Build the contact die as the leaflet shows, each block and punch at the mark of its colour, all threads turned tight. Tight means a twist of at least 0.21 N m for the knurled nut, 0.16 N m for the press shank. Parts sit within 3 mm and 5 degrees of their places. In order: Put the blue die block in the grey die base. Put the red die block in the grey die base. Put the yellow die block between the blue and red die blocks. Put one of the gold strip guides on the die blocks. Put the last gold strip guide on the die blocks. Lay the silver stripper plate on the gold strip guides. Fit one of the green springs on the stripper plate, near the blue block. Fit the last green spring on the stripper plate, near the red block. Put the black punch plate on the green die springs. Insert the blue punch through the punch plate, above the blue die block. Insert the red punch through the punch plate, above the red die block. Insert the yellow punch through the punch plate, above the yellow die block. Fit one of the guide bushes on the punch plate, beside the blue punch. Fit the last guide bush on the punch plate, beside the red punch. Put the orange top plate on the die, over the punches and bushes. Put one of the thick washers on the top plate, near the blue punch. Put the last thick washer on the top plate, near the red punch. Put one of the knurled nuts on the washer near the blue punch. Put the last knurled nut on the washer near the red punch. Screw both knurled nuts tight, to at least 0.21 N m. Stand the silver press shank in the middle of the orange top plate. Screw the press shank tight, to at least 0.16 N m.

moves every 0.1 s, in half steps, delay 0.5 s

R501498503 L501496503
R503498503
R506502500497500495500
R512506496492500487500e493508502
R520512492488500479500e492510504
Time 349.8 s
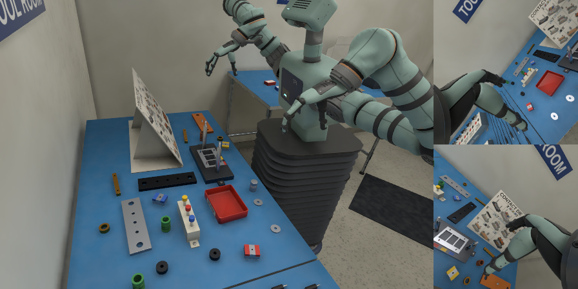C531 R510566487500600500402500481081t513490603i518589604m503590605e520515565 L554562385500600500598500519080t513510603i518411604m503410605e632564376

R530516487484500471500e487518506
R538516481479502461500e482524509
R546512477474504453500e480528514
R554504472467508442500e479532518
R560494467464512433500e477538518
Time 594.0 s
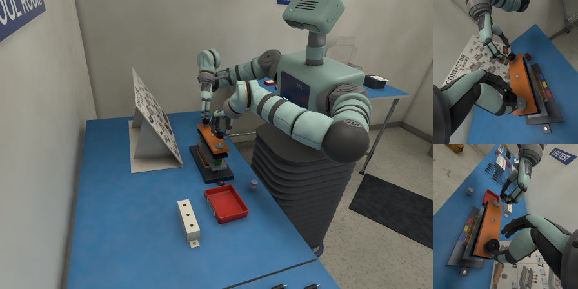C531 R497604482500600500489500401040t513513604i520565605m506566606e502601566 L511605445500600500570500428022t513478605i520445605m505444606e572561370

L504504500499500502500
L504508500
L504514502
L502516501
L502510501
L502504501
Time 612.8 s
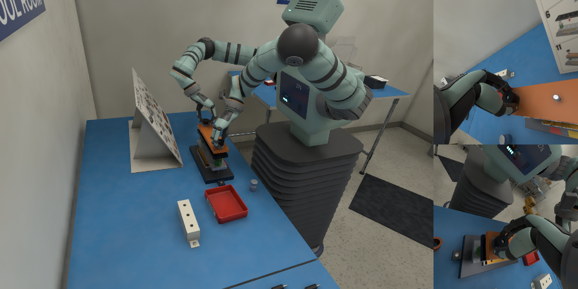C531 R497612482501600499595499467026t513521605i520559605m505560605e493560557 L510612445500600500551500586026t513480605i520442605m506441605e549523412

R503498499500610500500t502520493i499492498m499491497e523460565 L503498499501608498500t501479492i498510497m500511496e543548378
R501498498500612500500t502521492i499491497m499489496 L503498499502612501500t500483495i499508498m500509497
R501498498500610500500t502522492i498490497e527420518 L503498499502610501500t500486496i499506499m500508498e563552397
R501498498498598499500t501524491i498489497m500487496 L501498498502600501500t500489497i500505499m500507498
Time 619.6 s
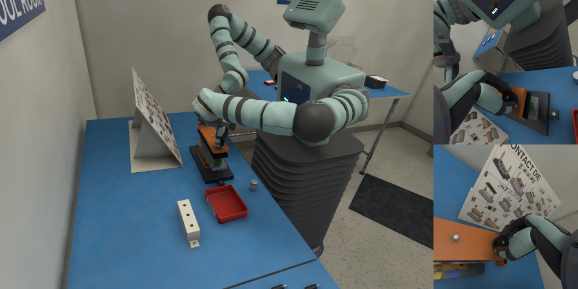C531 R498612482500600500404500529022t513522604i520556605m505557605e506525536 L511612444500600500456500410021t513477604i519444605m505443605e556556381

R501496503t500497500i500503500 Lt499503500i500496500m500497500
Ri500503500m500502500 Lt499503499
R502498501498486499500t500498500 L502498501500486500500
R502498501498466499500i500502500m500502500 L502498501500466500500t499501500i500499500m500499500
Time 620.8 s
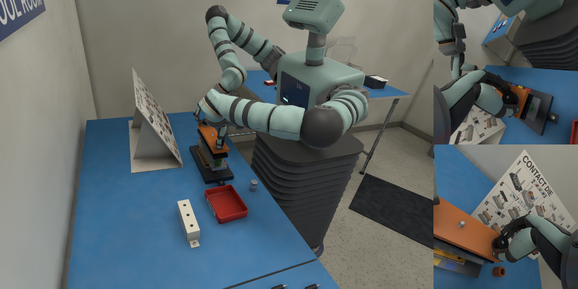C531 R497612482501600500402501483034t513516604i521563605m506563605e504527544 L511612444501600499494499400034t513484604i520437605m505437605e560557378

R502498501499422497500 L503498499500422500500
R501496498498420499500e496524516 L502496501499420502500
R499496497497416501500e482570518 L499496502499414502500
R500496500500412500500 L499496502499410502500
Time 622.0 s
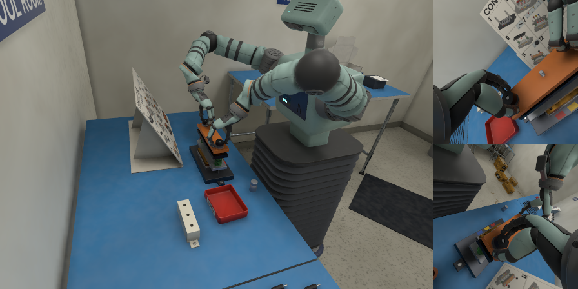C531 R497612483500600500566500424034t513516604i520563605m506563605e497555570 L510612445501600501589499546035t513485605i520437605m505437605e556532392

R502498501502526501500 L502496501500518500500t502480493i499509497m499509496
R503498499502560501500t502517494i499492498m499491496 L503498499502552501500i499510497m499510496
R503498499500588500500t502517494e514484565 L504498497502582501500t502479493i499511497m500512496
R503498499500606500500t502520493i498489497m500488496 L503496499500602500500t502477492
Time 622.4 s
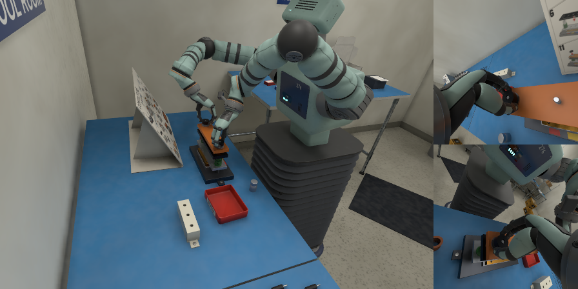C531 R497612483501600499595499468026t513520604i520559605m506559605e494559557 L511612445500600500549500587024t512479605i520442605m505441605e549521414

R501498498500612500500 L503496499500612500500
R500498500500614500500t502521493i498488497m500487496e527436540 L501498498503614499500t501480494i498509498m500510497e562554386
R500498500500608500500t501520493i499490497m500489496e527416509 L501498498502606501500t501485495i499507498m500508497
R500498500497594501500t500517495i499491498m500491497 L501498498502594501500t500487496i499505498m500506498
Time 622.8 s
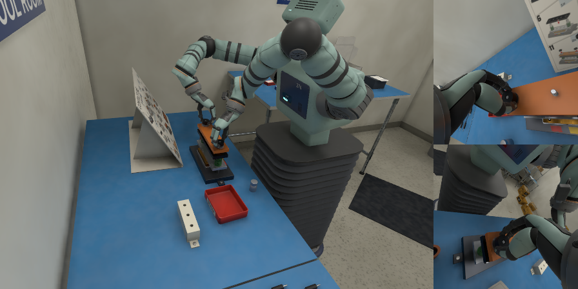C531 R497612483500600500581500442021t513524604i520557605m505558605e494559561 L511612445500600500569500573021t513477604i520444605m504443604e551520413

R501498503498584499500t499513496i499494498m500493498 L500498500501584498500t499492498i499504499m501504499e534504472
R499498502498576499500t499510498i499496499m500495499e501478476 L500498500501578498500t499494498
R499498502499572502500t499507498i499496499m499496499 L499498502502570501500t499492498m500505499
R499498502499570502500t499506499i499497500 L499498502502566501500t499490497i499506498m500506498e500534482
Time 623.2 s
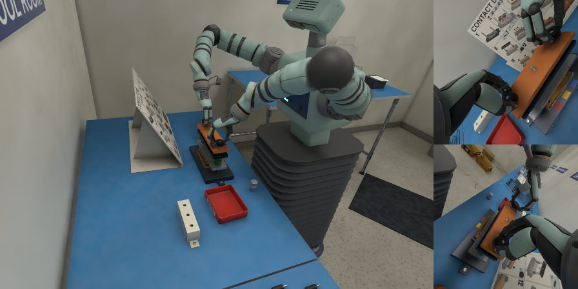C531 R498612483500600501511501401021t514523604i520556605m505557605e500549574 L511612445501600500600499499021t513477604i520444605m505443605e561530389

R499498502500576500500 L497498501500572500500t499486496i499507498m500507497e495586462
R497498501501592498500t499508498i499495499m500495498 L500498500501592498500m500507498
R499498502501608498500t499507498e508450386 L500498500503610499500t499483495
R499498502500614500500i499497499m500496499 L501498503503616499500t499483495i499509498m500508497
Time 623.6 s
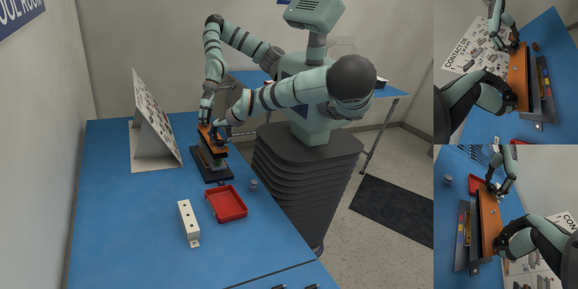C531 R498612483501600500452500412022t513523604i521557605m506558605e502538572 L511612445501600499580499440022t514477604i520443605m505442605e569531381

R499498502501608503500i499497499 L501496503503610499500t498484495
R500498504501588503500t500511497i499496499m500496499 L500496504501600498500t498485496i499509498
R502498505500562500500t500508498i499498499m500497499 L502496505500580500500t499491498i499505499m500506499e448532541
R502498505500530500500t500501500i500500501m500500499 L501496507500546500500t501499500i500501500m500501500
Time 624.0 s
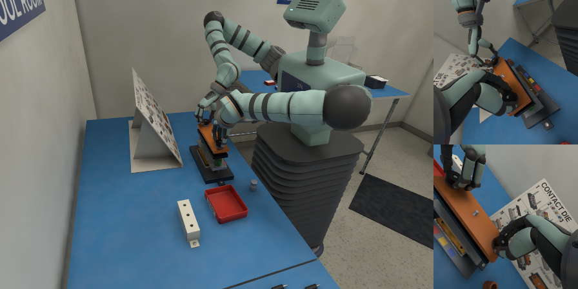C531 R498612483501600500409501458022t513522604i521556605m505557605e501534559 L511612444500600499530499405021t514477604i520443605m505443605e568545376

R503498504500510500500t500499500i500501500m500501500 L502498505498520499500t501500500i500499500m500499500
Rt500499500i500502500m500502500 Lt500501500i500498500
R501498503t500498500i500502500m500502500 Lt500501500i500497500m500498500
R501498503t500498500i500503500m500503500 Lt500502500i500497500m500497500
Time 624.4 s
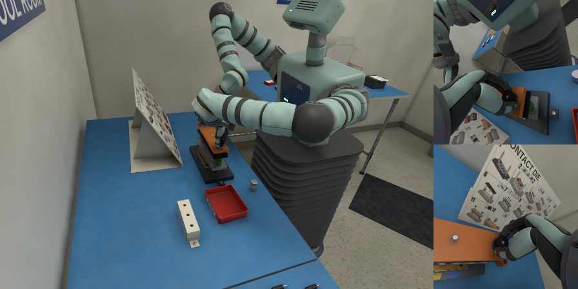C531 R497612482500600500404500529022t512521604i520556605m505557605e507523535 L511612444500600500454500411021t513477604i520444605m505442605e556556382

Rt500496500i500504500m500504500 Lt500503500i500497500m500496500
L501496503t499503499
Ri500503500
R502496501500490500500t500499500 L501496503500492500500t499502500i500499500
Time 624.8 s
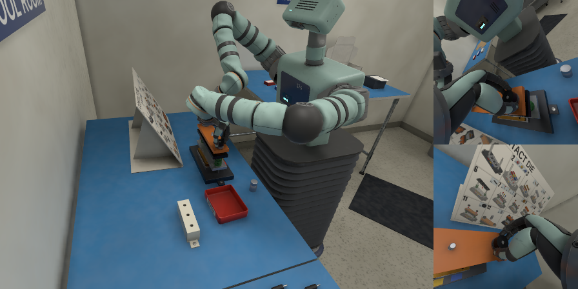C531 R497612483500600500407500538026t513519604i520557605m506558605e509522530 L511612444500600500442500419025t514479605i520442605m505441605e552559385

R504496502500472500500 L502498501500474500500
R504496502500448500500 L504496502500446500500i500499500
R504498502498418499500 L503496504500416500500t500501500
R502498501498396499500 L502496501500396500500e563472455
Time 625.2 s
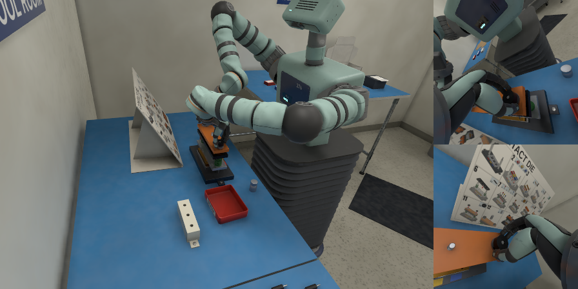C531 R497612483500600500407500537034t512516604i520561605m506562605e509522531 L511612445500600500442500419031t514482604i520439605m505437605e552559385

R501498503499388502500 L502498501500388500500
R500498504499392502500 L501496503499392502500
R500498504498404499500 L503496504501406503500
R501496503498414499500e509522567 L504496502502416501500e514428516
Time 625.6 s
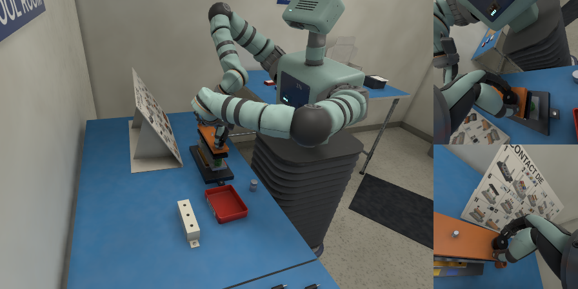C531 R498612482501600500400501508035t512515604i520563605m506563605e506523536 L511612445500600500468500405034t513484604i520438605m505437605e556558381

R502498501498420499500 L504498502501420498500
R502498501498422499500 L504498502500422500500e492480512
R500498500500422500500e500512513 L500496500499422502500e483516503
R499496497499416502500e486554515 L498496499501416503500
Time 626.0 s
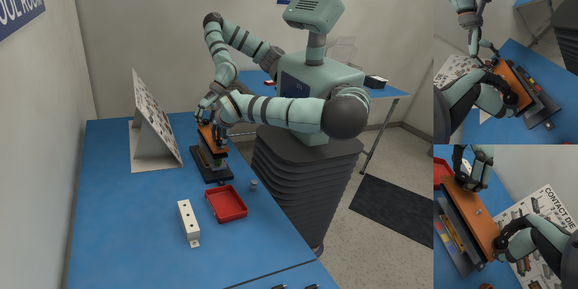C531 R498612483500600501425501434035t512515604i520563605m506563605e501535562 L510612445500600499547499412035t513484604i520437605m505437605e568549374

R501498498498410499500e476584508 L500498500502408501500
R502498501498402499500 L498496504500402500500
R504496502500394500500 L500496504498394499500
R504496502500390500500t500505500i500495500m500496500 L502496501498388499500t500496500i500505500m500504500
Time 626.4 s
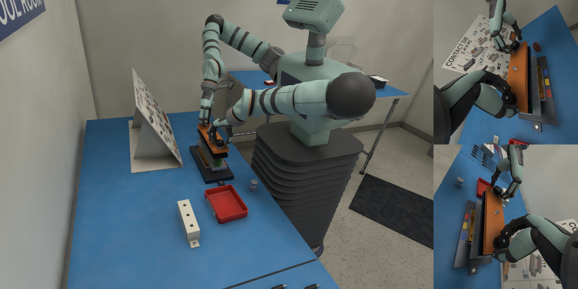C531 R498612483500600501477501403035t512515604i520563605m506563605e503538572 L511612445501600499589499454035t513485604i520437605m505437605e570539377

R504496500498392499500 L503496499498390499500m500505500
R505498498500408500500t500505500i500495500m500496500 L504496500498402499500t500496500i500505500m500505500e462446615
R505498498502440501500t500501500i499499500m500499500 L504498500498432499500t500496500i500503500m500504500e486438609
R504496500502472501500t501509498i499495499m500496499 L504496500498460499500e501446588
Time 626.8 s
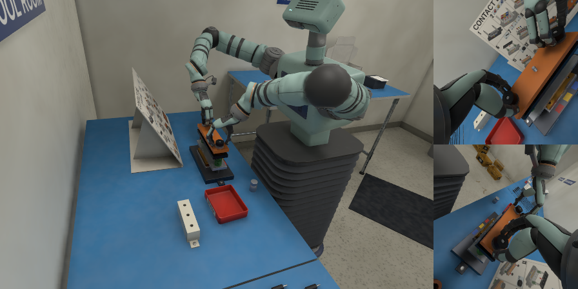C531 R497612483500600500545501411035t512515604i520563605m506563605e499551573 L510612445500600501598499522035t513485604i520437605m505437605e560537384

R504496502502494501500t502520494i498490497m499491497 L504494502t500495499i499503499m500503499
R502496501499520502500t502520494 L504494502500510500500t501483495i498509497m499509496
R503496499499556502500t502518494e507492544 L503496499500546500500t502474490i498514495m499514494
R504496500502584501500t502518494i499491498m500492497 L503496499500576500500t502477492i498513496
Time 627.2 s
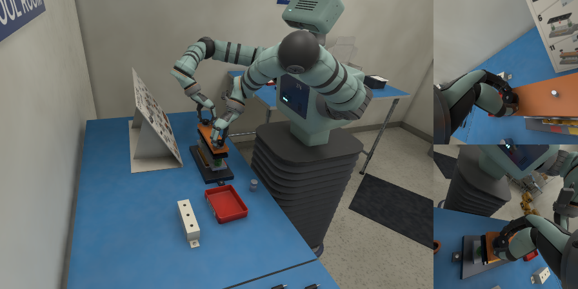C531 R497612483501600499593499463026t513520604i521558605m505559605e494560560 L510612445500600501557499582026t513481604i520442605m505441605e549526407

R503498499500602500500 L503496499502598501500i498513496m500513495
R501498498500610500500t502522493i499488497m500488496e525456562 L503496499502608501500t501479493i498512497
R501498498500612500500t501521493 L503496499502610501500t500482494i499510498m500510497e557554386
R500498500500608500500t501518494i499489497m500490497 L503496499502606501500t500487496i499507498m500508497
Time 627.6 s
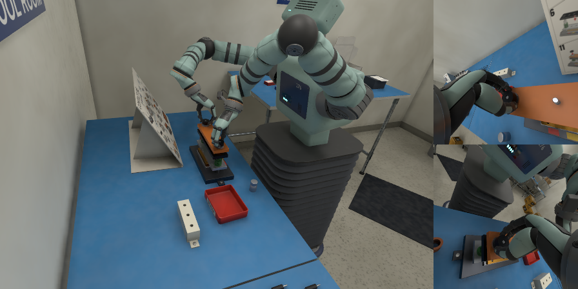C531 R497612483500600499591500458021t513523604i520556605m505557605e494560558 L510612445500600500554500584021t514477604i520444605m505442605e550519418

R502498501498596499500t500515496i498492498m500493498 L501496498502596501500t499491498i500505499m500506499
R501498503498584499500t500511497i498494498m500494498 L501498498500586500500t499495499i500504499m500504499e539508466
R501498503498578499500t499508498i499496499m500496499 L502498501500580500500t498497499i500503499m500503499e523484494
R499498502499572502500t500506499i499496499m500497499 L502498501502572501500t498498500i499502500
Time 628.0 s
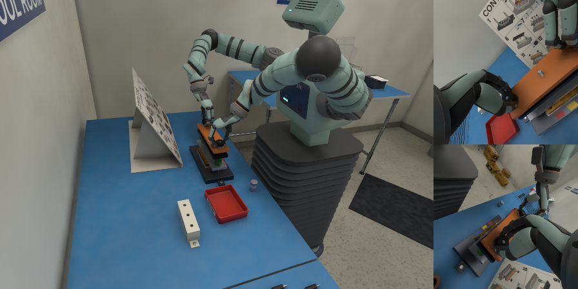C531 R497612483500600501536501407021t514523604i520556605m505557605e498553572 L511612445501600500597499525020t514477604i520445605m505443605e556526396

R499496502499566502500m500495499 L498496499502564501500t498499500m501503499e502514492
R500498500499566502500t500509498i499494499 L497496501500562500500t499495499i499503499m501504499e499562466
R500498500500582500500 L498498499500580500500
R499498502501600498500t499508498i499495499 L500498500503600499500t498495498i500501499m500502499
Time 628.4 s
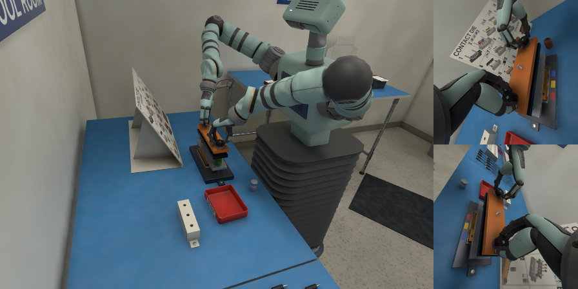C531 R498612483501600500468501405022t513523604i520556605m506558605e502539573 L511612445501600499590499456022t514478604i521444605m505442606e567532382

R499498502500610500500t499507498m499496499 L500498500503612499500i500502499
R501498503502612501500t499506499i499496499 L501498503503614499500t498493498i499504499m499504498
R500498504502598501500t500506499i499497499m500497499 L500496504503606499500t498489498i499507499m499507498
R502498505500576500500t500505499i499498499m500498499e536460415 L500496504501594498500t499486496i499508498m500508497e440540544
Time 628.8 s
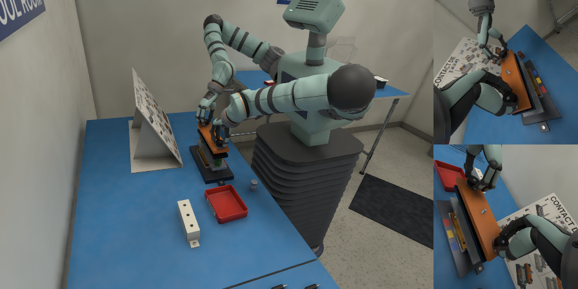C531 R498612483500600499425500434022t513522604i520556605m506558605e501538567 L511612445500600498557499418023t514479605i520445605m506443605e569535379

R502498505499546502500t500503500i500499500m500499500 L500496504500564500500t499495499i500503499m500503499
R503496504500518500500t500501500i500501500m500501500 L500496504500530500500t500501500i500499500m500499500
Rt500499500 L502496505498510499500t500502500i500498500m500498500
Rt500498500i500502500m500502500 Lt500502500i500498500m500498500
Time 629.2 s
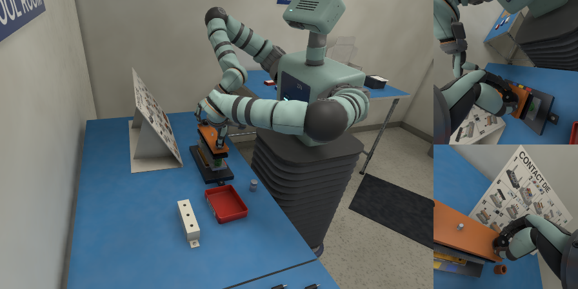C531 R497612482500600500400500509023t513521605i520556605m505557605e503528543 L511612444500600500478500402022t514478604i520444605m505443605e561553378

Rt500498500i500502500m500502500 Lt499502500i500497500m500497500
Rt500496499i500505500m500505500 Lt499503500i500496500m500496500
Ri500505500m500504500 Li500497500
R501498503499490502500t500497500 L502498501500490500500
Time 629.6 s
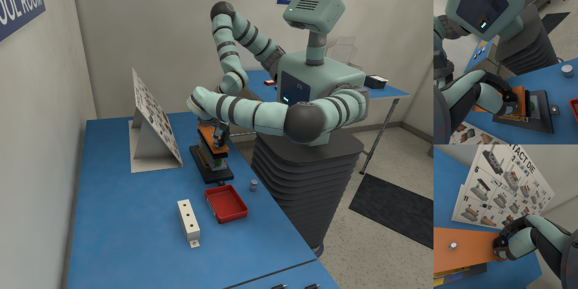C531 R498612482500600500407500537025t512520605i520557605m506558605e508522531 L511612445500600501442501418024t515479604i521443605m505442605e553558384

R501498503499472502500 L502498501500472500500t499501500i500499500
R502498501500444500500 L502496501499444502500t499501500i499499500
R502498501500414500500 L502496501499414502500
R503498504500396500500 L503498504500396500500t499501500e558470460
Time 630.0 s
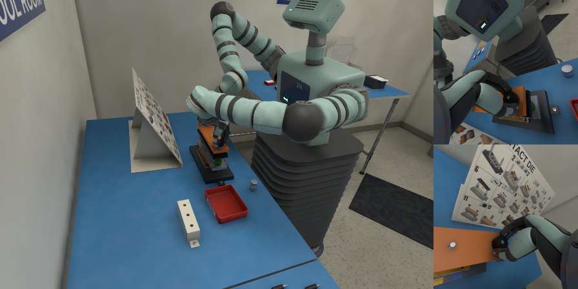C531 R498612483500600500407500537031t512517604i520561605m506562605e508522531 L511612445500600500442500418030t514482604i521439605m505438605e552558385

R503498504500388500500e477556627 L503498504500388500500i500499500
R500498504499394502500 L501496503500394500500
R501496503497408501500 L502496501502408501500
R502498501498418499500 L502496501501418503500e512434517
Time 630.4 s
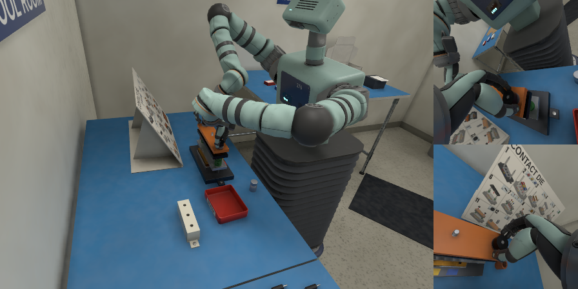C531 R497612482500600500400500506036t512515605i520563605m506563605e506524537 L510612445500600499470499404033t514483604i520438605m505437605e556558381

R500500500501422498500e512496535 L504496502500424500500
R500498500501424498500 L504496502500426500500
R500496500498426499500 L502498501500426500500e484518501
R498496499499424502500e488544519 L500496500501422503500
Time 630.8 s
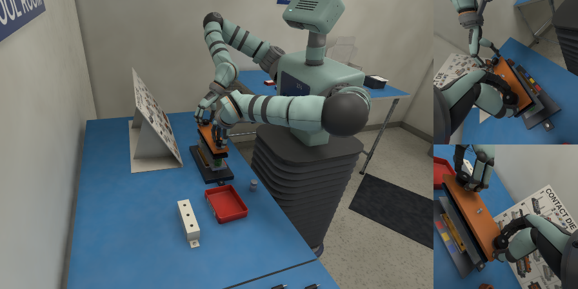C531 R498613483499600501426500433036t512515605i520563605m506563605e501535562 L511613445500600499548499412034t513484604i520437605m505437605e568548375

R501496498499416502500e475594519 L498496499501414503500
R503498504500406500500 L498496504500408500500
R503498504499398497500 L500498504500398500500
R504496500499390497500t500504500i500497500m500497500 L502498501500390500500t500498500i500503500m500503500
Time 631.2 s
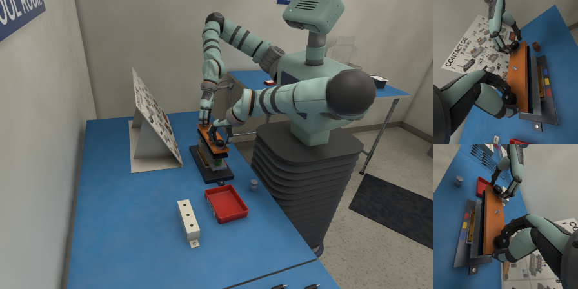C531 R498613483500600501476501403036t512515605i520563605m506563605e503536571 L511612445501600499588499452034t513484604i520437605m505437605e569537378

R505496498500392500500t500506500i500495500m500495500 L503496499498390499500t500496500i500505500m500505500
R505496498499402502500t500506500i500495500m500495500 L504496500498396499500t500496500i500505500m500505500e456444619
R504498500500432500500t500501500i499500500m500499500 L504496500498422499500t500496500i500505500m500504500e480436615
R504498502502464501500t501507498i499497499m500497498 L504496500498452499500t500497500i500503500e498442597
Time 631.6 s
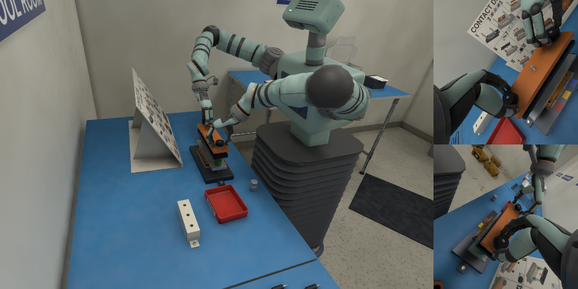C531 R497613483499600501540501408036t512515605i520563605m506563605e499550573 L511612445500600501599499517034t513484604i520437605m505437605e561537384

R504496502502490501500t502519494i499491498m499492497 Lt501490498i499505499m500505498e503466555
R503496499502510501500t503531487i498484495m499485494 L502494501500502500500t502479493i498510496m500511495
R503496499502546501500t503530487i498485495m499484494 L503496499500536500500t503473489i498514495m499515493
R503496499499578502500e512488562 L504496500500568500500t502477491i499512496m499513494
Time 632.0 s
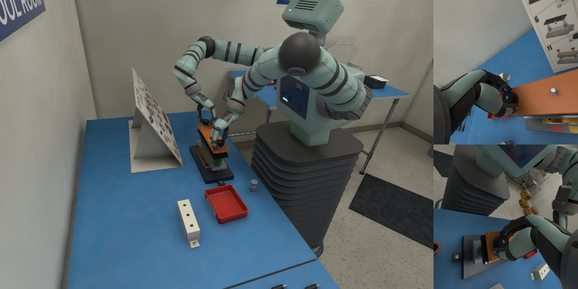C531 R497612483500600499592499460026t513520605i520559605m506559606e494559560 L510613445500600501559500581026t513481604i520442605m505442605e549526406

R503496499499598502500t503526489i499487496m500485495 L503496499500594500500t501477491i499513496m499514495
R501496498500610500500t502523491i499488497m500488496e524460564 L503496499500608500500t501479492
R501498498500612500500t501519493i499490497m500489496 L503496499502610501500t500482494i498510497m500511496
R500498500499610502500t500515495i498493498m500492497e529422523 L503496499502608501500t499487496i499507498m501509497
